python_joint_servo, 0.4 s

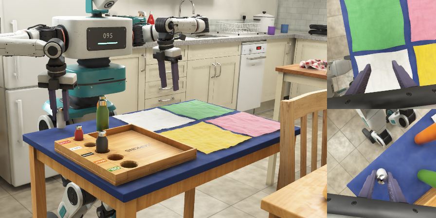R joints 87 85 -88 135 -83 88 -81, 283 -307 54, -9 11 -99, 76 65 0, 32. L joints 103 34 -90 114 100 -102 -12, 383 153 134, 1 17 -98, 100 -2 0, 64. Torso joints 240. Base. Camera 1566 -1006 480, -70 67 -26, 68 73 3
right.servo_j([1.518, 1.489, -1.533, 2.352, -1.447, 1.541, -1.414])
right.gripper.move(0.032)
left.servo_j([1.795, 0.601, -1.577, 1.994, 1.753, -1.775, -0.203])
left.gripper.move(0.064)
torso.move(0.240)
base.move(0.000, 0.000, 0.000)

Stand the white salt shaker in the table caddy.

right.servo_j([1.604, 1.477, -1.426, 2.337, -1.306, 1.674, -1.391])
right.gripper.move(0.026)
